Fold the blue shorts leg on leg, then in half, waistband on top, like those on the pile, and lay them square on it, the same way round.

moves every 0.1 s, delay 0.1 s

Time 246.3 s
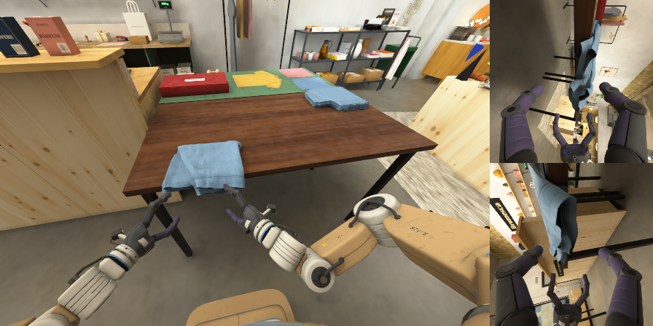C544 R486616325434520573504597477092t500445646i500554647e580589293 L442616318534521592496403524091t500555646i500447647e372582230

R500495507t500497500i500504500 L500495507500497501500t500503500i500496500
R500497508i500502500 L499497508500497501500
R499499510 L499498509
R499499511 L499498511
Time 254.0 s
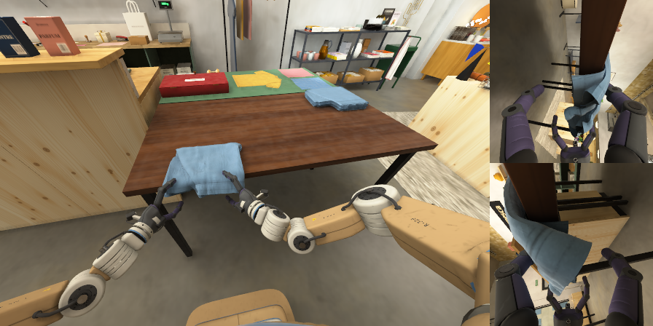C544 R483623345435520574503597477100t500441646i500558647e578585297 L439622336529518594497402519088t500554647i500449648e378586240

L500492503505500500500t500487500i500520499
L500494504505500501500t500501500i500501500
L500493505505500501500t500491499i500512498
L499493505505500501500t500503499i500491499
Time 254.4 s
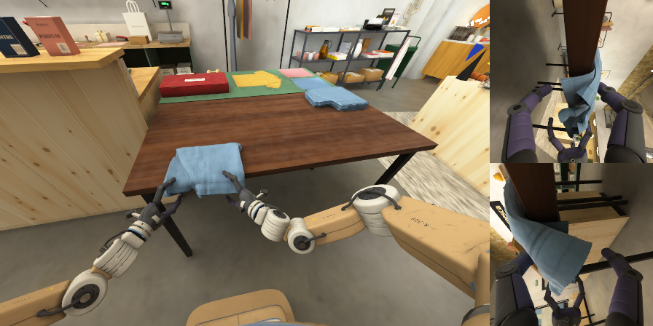C544 R483623345435520574503597477100t500441646i500558647e578585297 L438619338530511595498401512073t500548647i500458648e379587240

L499493504505500501500t500500499i500494499
L499494504505500501500
L499494504504500501500t500498500i500499500
L500495502
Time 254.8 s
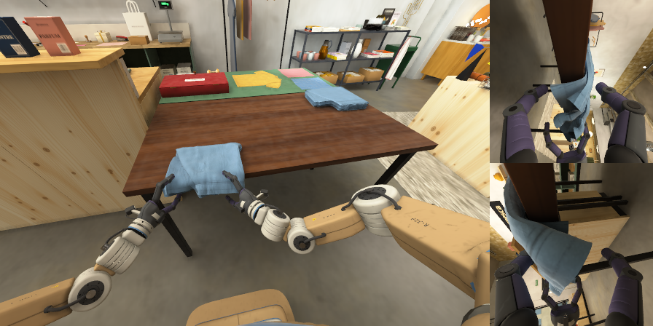C544 R483623345435520574503597477100t500441646i500558647e578585297 L438617340530505595499400505078t500548646i500453646e380588241

L501495499501500500500t500496500i500504500
Rt500514500 L501496497t500493500i500510500
L501496497t500497500i500503500
R501503497 L501496497t500494500i500508500
